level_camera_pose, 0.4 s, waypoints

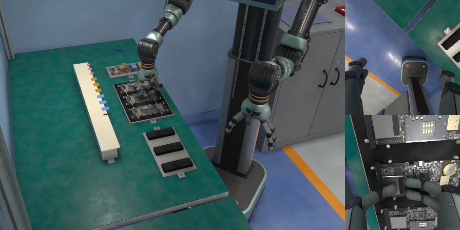R -73 992 1417, 0 100 0, -94 0 -34, 13, tips 0 -17 129, 12 13 131, -12 13 130. L 279 801 929, 0 100 0, -87 0 50, 126, tips 0 75 145, 12 -74 147, -12 -74 147. Base. Camera 1004, 2 61 79, 100 -4 0
R482748604500600500406500466013t500500500i500500500m500500500 L570700482500600500413500550126t500500500i500500500m500500500 B500500500

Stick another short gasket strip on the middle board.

R482747604502600501406503466014
